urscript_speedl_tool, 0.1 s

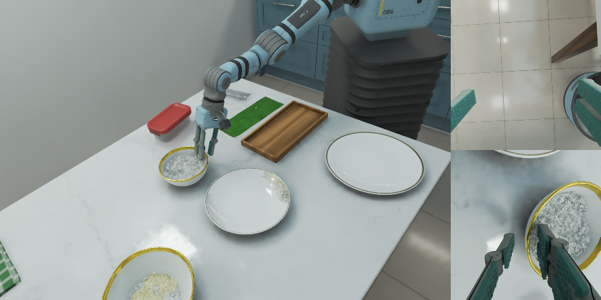R -140 626 726, -29 94 -20, -77 -35 -53, 30. L 753 595 608, -21 95 -22, -68 2 74, 120. Camera 1445, -8 65 75, 99 12 0

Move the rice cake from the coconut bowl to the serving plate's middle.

speedl(in_tool([-0.001, 0.000, 0.000, 0.00, 0.00, 0.00]), a=5) # right
rq_move(190) # right
speedl(in_tool([0.001, 0.000, 0.000, 0.00, 0.00, 0.00]), a=5) # left
rq_move(0) # left
